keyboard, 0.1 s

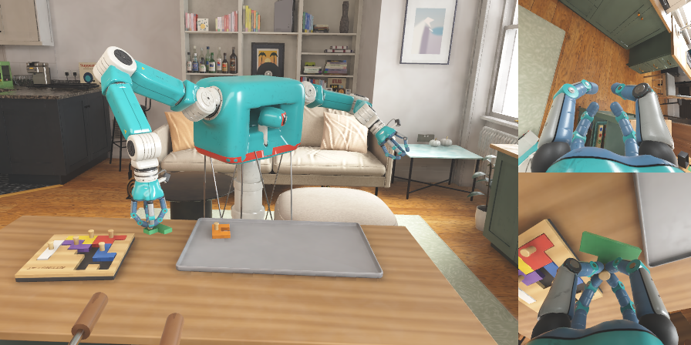R -289 439 1024, 1 100 0, 39 0 -92, 8, tips 0 -11 119, 11 0 119, 0 10 119, -10 0 119. L 572 356 1570, 64 65 -41, 61 -76 -23, 30, tips 0 22 123, 22 0 123, 0 -21 123, -21 0 123. Base. Camera 533, 0 27 96, 100 -2 0

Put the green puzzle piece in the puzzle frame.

R> a27 s4 e7 x8
